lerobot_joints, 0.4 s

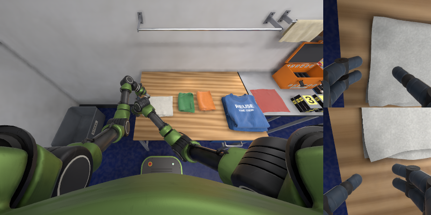R joints -43 18 83 18 -73 129, 486 155 888, 16 -15 -98, -2 -99 14, 43, tips 0 -31 146, 12 30 147, -12 30 147. L joints 3 28 65 45 -95 90, 638 155 886, -1 -9 -100, -2 -100 9, 43, tips 0 31 146, 12 -30 147, -12 -30 147. Torso joints 693. Base. Head 0 60. Camera 104 0 1681, 49 0 -87, 0 -100 0
{"right_j1.pos": -42.9, "right_j2.pos": 18.3, "right_j3.pos": 82.6, "right_j4.pos": 17.7, "right_j5.pos": -73.1, "right_j6.pos": 128.8, "right_grip.pos": 34, "right_thumb_x.pos": 0.0, "right_thumb_y.pos": -30.7, "right_thumb_z.pos": 145.7, "right_index_x.pos": 11.5, "right_index_y.pos": 29.8, "right_index_z.pos": 146.6, "right_middle_x.pos": -11.5, "right_middle_y.pos": 29.6, "right_middle_z.pos": 146.8, "left_j1.pos": 2.6, "left_j2.pos": 28.5, "left_j3.pos": 64.7, "left_j4.pos": 45.4, "left_j5.pos": -94.7, "left_j6.pos": 89.8, "left_grip.pos": 34, "left_thumb_x.pos": 0.0, "left_thumb_y.pos": 30.9, "left_thumb_z.pos": 145.6, "left_index_x.pos": 11.5, "left_index_y.pos": -29.6, "left_index_z.pos": 146.9, "left_middle_x.pos": -11.5, "left_middle_y.pos": -29.7, "left_middle_z.pos": 146.6, "t1.pos": 692.7, "forward.pos": 0.0, "left.pos": 0.0, "turn_left.pos": 0.0, "pan.pos": -0.1, "tilt.pos": 60.1}

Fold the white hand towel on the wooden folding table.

{"right_j1.pos": -43.4, "right_j2.pos": 17.8, "right_j3.pos": 83.7, "right_j4.pos": 17.2, "right_j5.pos": -73.3, "right_j6.pos": 129.3, "right_grip.pos": 34, "right_thumb_x.pos": 0.0, "right_thumb_y.pos": -30.8, "right_thumb_z.pos": 145.6, "right_index_x.pos": 11.5, "right_index_y.pos": 29.6, "right_index_z.pos": 146.5, "right_middle_x.pos": -11.5, "right_middle_y.pos": 29.7, "right_middle_z.pos": 146.7, "left_j1.pos": 2.7, "left_j2.pos": 27.5, "left_j3.pos": 66.7, "left_j4.pos": 45.5, "left_j5.pos": -95.3, "left_j6.pos": 90.3, "left_grip.pos": 34, "left_thumb_x.pos": 0.0, "left_thumb_y.pos": 31.0, "left_thumb_z.pos": 145.6, "left_index_x.pos": 11.5, "left_index_y.pos": -29.7, "left_index_z.pos": 146.8, "left_middle_x.pos": -11.5, "left_middle_y.pos": -29.6, "left_middle_z.pos": 146.6, "t1.pos": 692.7, "forward.pos": 51.7, "left.pos": -8.8, "turn_left.pos": 0.1, "pan.pos": 0.0, "tilt.pos": 60.1}
